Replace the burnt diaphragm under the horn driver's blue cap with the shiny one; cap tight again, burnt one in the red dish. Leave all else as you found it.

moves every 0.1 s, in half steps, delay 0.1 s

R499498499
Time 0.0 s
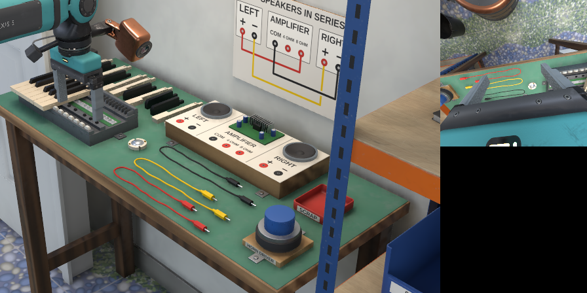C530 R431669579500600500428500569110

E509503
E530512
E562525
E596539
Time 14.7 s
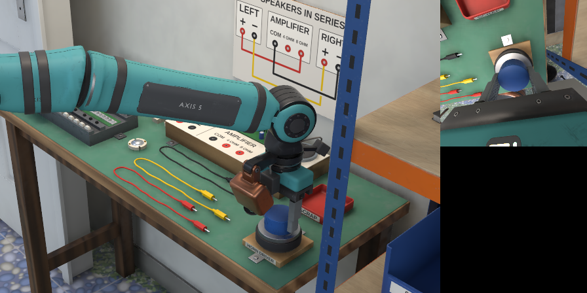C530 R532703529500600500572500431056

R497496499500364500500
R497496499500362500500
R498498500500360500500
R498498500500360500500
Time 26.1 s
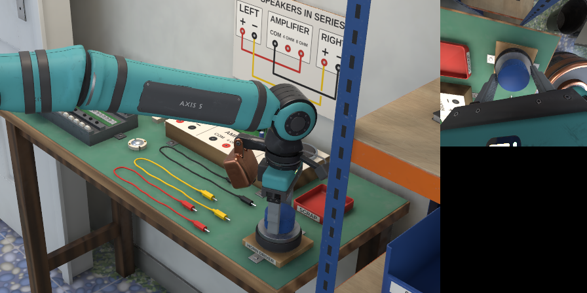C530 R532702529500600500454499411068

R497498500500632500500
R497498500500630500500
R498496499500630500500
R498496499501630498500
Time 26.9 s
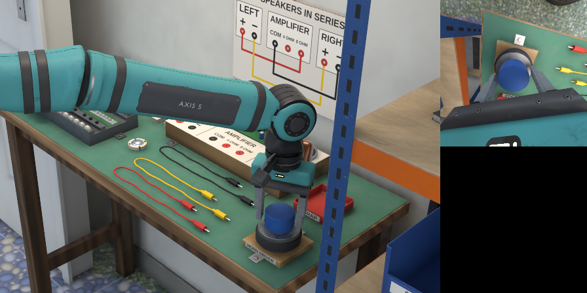C530 R532702529500600500410500543068

R497496500500630500500
R497498500500630500500
R497498501498632499500
R497498501498632499500
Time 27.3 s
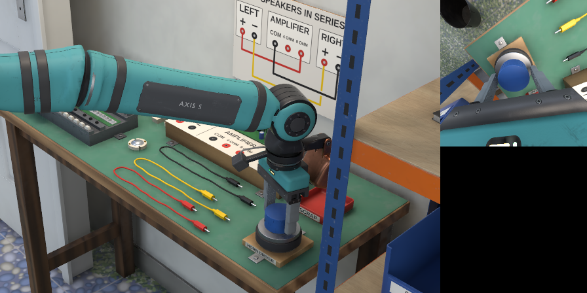C530 R532702529500600501465499594068

R498496500498630500500
R498496500500630500500
R498496499500630500500
R497498499500630500500
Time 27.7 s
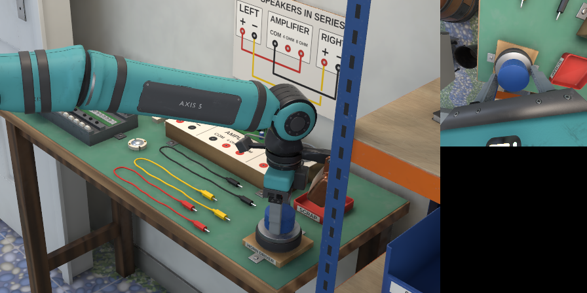C530 R532702529500600500541500591068

R497498500500620500500
R497498500500606500500
R497496501500582500500
R497496501500560500460
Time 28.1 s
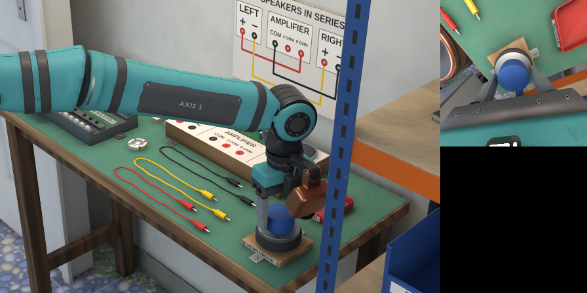C530 R532702529500600500591500542068

R497496501500534500460
R498498500498516500460
R498498500498504500490
R498498500500500500490
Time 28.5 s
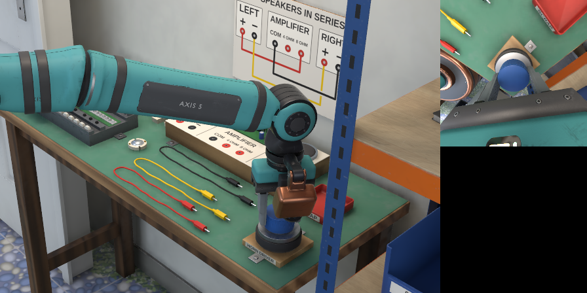C530 R532702529500600500599500516057

R498498500500500500490
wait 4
R498498500500476500500
R498498500500450500500
R498498500500412500500
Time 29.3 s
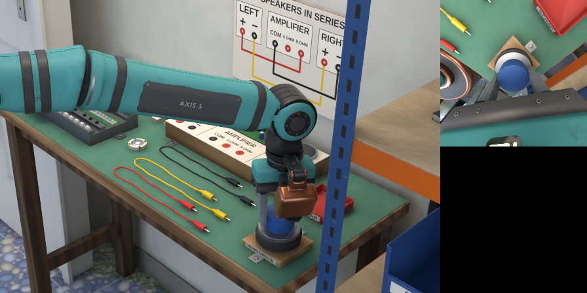C530 R532702529500600500596500527057

R498496499500384500500
R497496501500366500500
R497496501500360500500
R497498500500360500500
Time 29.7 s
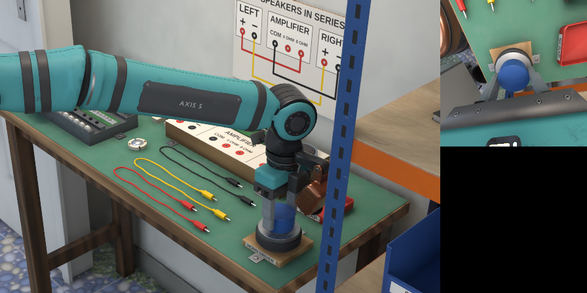C530 R532702529500600500563500578057

R497498499500360500500
R497498499500358500500
R498498500500358500500
R498498500500358500500
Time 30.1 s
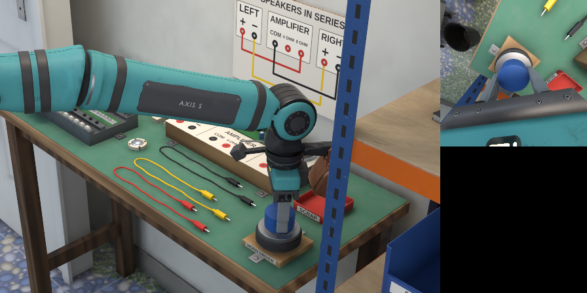C530 R532702529500600500485500599057

R498498499500358500500
R497498501500358500500
R497498500500358500500
R497498500500358500500
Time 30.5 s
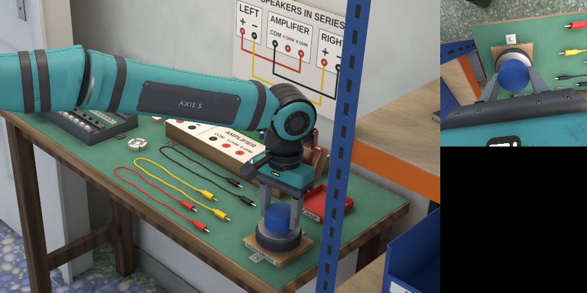C530 R532702529500600500416500555057

R497498499500358500500
R498498501500358500500
R498498500500358500500
R498496500500358500500
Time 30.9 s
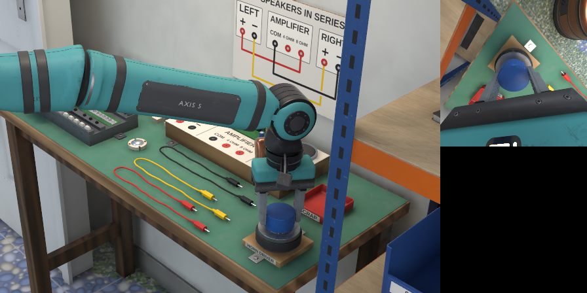C530 R532702529500600500403500475057

R498494499500362500500
R497492501500380500500
R497490500500404500500
R497492500500440500500
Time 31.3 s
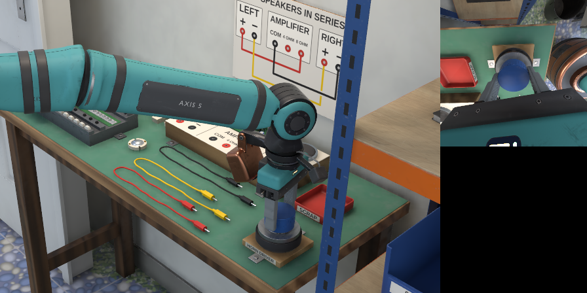C530 R532702529500600500448500414057

hold
hold
hold
hold
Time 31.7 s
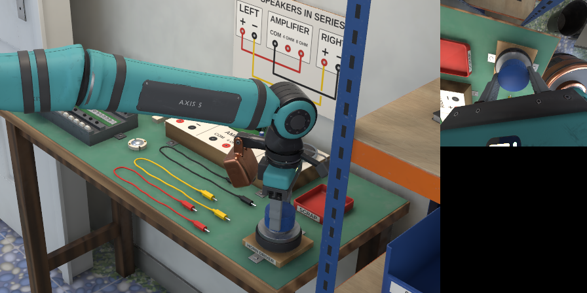C530 R532701529500600500465500406057

R498478501
R496460501500502500500
R488446513500512500500
R479446529500528500500
R465462554500550500500
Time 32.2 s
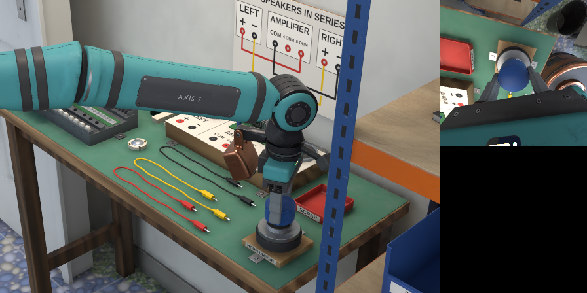C530 R531695530500600500462500408057

R456480572500568500500
R449502582500578500500
R449518581500576500500
R459546563500560500500
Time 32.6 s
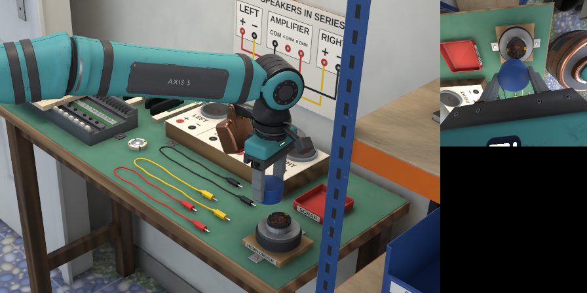C530 R526692540500600500434500425057

R472570542501540499500
R484584521503522500500
R492582509
R496566502
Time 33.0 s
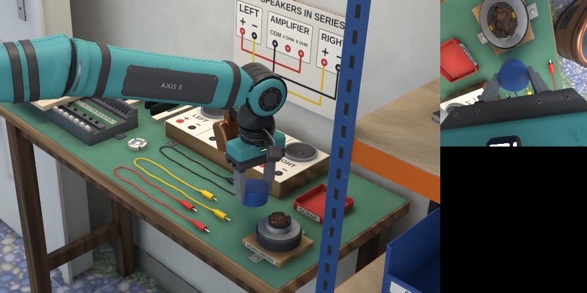C530 R520703549500600500415500447057

R497550501500500500500
R498534499
R498526499
R497514501
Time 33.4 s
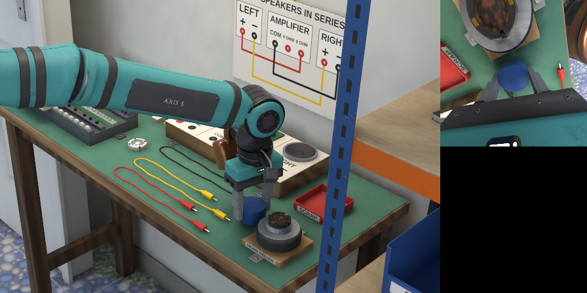C530 R520713549500600500415500448057

R497506501500500500517
hold
hold
hold
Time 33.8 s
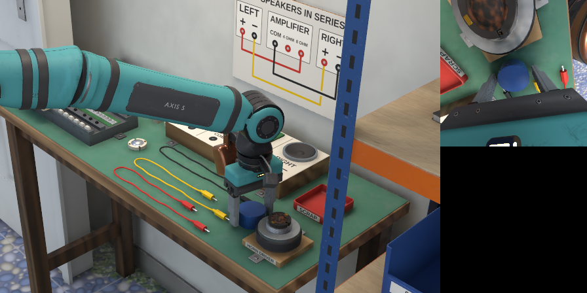C530 R520715549500600500415500448074

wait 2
R498482499500504500500
R498466499500508500500
R498440499501516498500
R498422499499524497500
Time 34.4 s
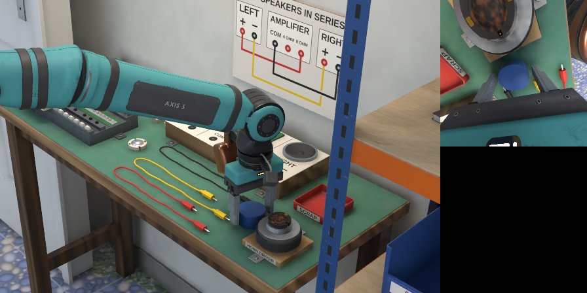C530 R520713549500600500414500449074

R502414492500542491500
R505416485504560484490
R510432476507578475500
R512448470512590468500
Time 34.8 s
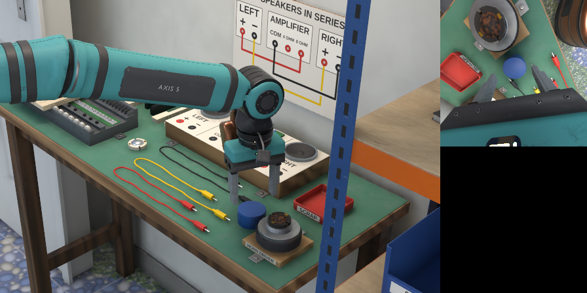C530 R521700548504600500405504469071

R515466466518594463500
R516474465522596461500
R517480464528594459500
R518484465533592459500
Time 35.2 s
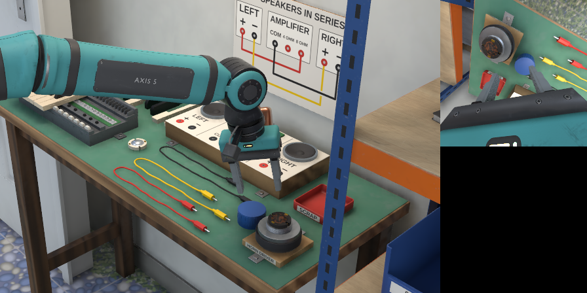C530 R524693543524597502405523523064

R518488464541588457500
R516492464544586457500
R515496466548580458500
R514498468552574457500
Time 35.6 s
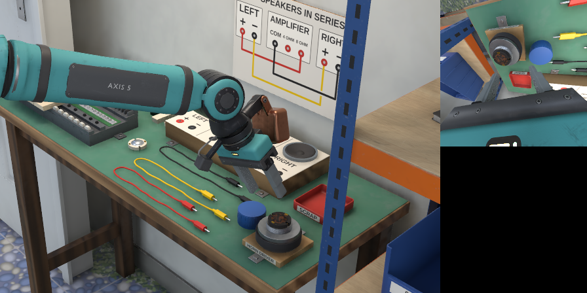C530 R527691537548588503439531572064

R514500469553566460500
R510500472552558462500
R509500478545544470500
R506498483533532478500
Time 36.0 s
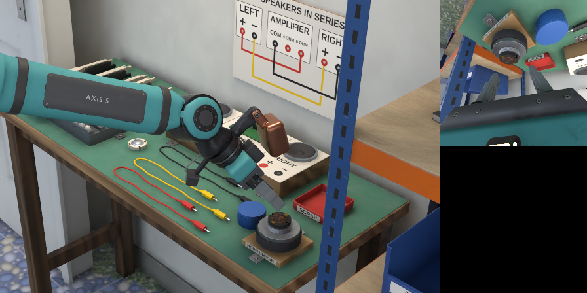C530 R530692531568573503480514597064

R503498490520518486500
hold
hold
hold
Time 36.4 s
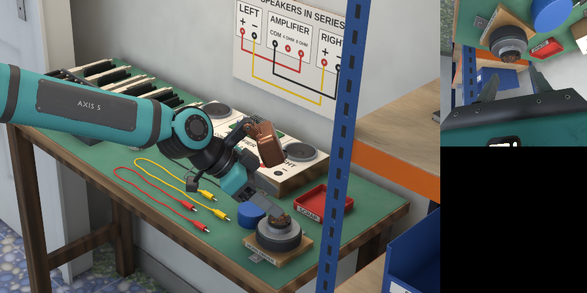C530 R531692529576565504495500600064

hold
R506510498
R512524499
R516534499
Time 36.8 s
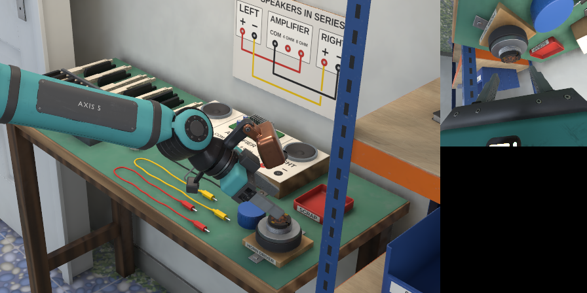C530 R531693529576565504495500600064

R512532499
R506526498
R500522500
R498514500
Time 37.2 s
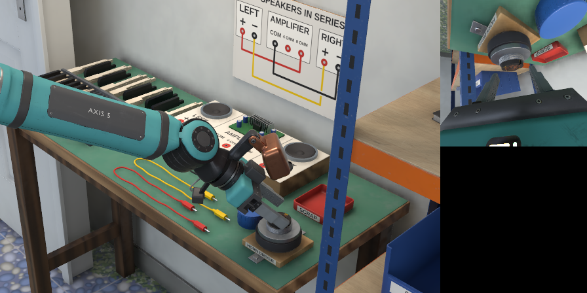C530 R534698529576565504495500600064

R498506500
hold
hold
R498498500500502500477
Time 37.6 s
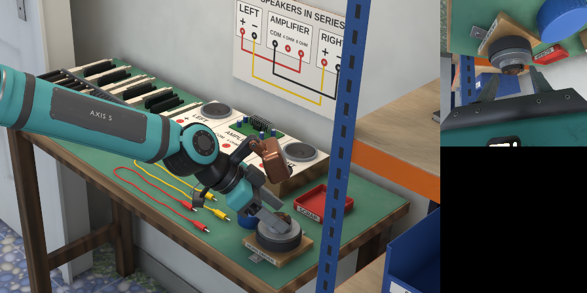C530 R534700529576565504495500600064

hold
hold
hold
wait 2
R498486500500500500506
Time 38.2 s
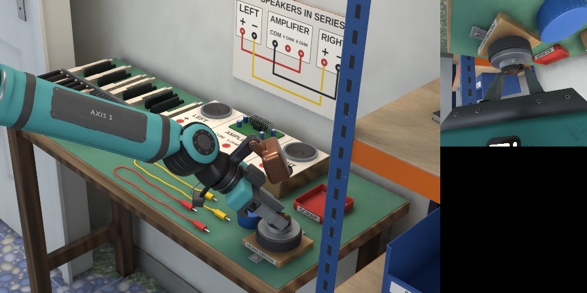C530 R534700529576565503496500600044

R498474500
R502458504
R508454512
R528468539500498500500
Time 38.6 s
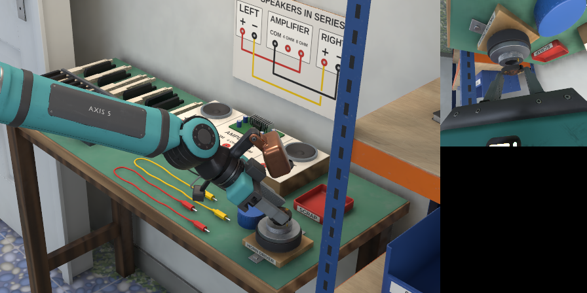C530 R534696529575566503496500600044

R549490566
R566512589500496500500
R574522598
R571526596
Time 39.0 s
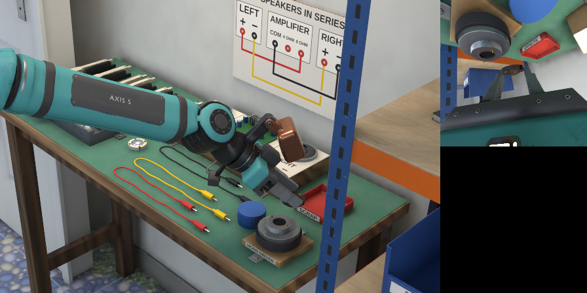C530 R544696542575566504494501600044

R569530590502498498500
R560534580
R550534567
R535528550
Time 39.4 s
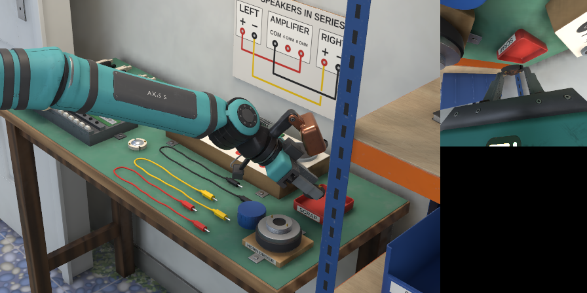C530 R554701555575566505494500600044

R524518536
R513508519
hold
R500498502
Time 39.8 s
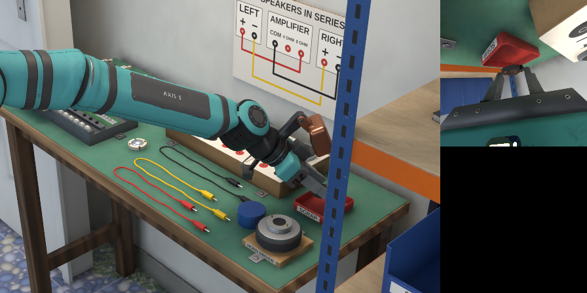C530 R559704561575565505493500600044

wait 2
R502512498
R506524498
R506536498
R504536498
